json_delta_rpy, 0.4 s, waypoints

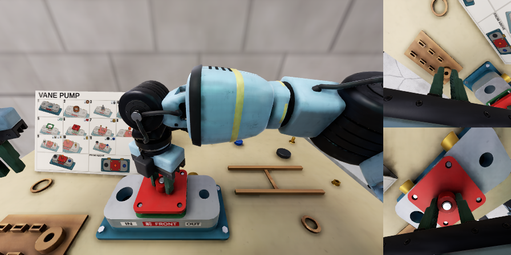R 455 72 114, 0 0 -100, -49 -87 0, 34. L 441 386 186, 1 0 -100, 50 -87 0, 14. Base. Camera 236 0 408, 86 0 -51, 0 -100 0

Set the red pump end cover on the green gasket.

{"right": {"position": {"x": -0.2, "y": -0.1, "z": -15.8}, "rotation": {"roll": -0.1, "pitch": 0.0, "yaw": 0.0}, "grip": 0.00}, "left": {"position": {"x": -0.1, "y": 0.1, "z": 0.0}}, "base": {"forward": 0.1, "left": 0.0, "turn_left": 0.0}}
